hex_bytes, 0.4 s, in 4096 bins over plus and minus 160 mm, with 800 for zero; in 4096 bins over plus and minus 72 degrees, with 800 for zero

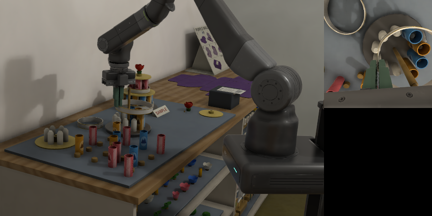R -134 479 1675, 0 100 0, 88 0 48, 3. Base. Camera 595, 1 28 96, 100 -5 0

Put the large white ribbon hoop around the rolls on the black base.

83C81E80B800800800FFF800800800
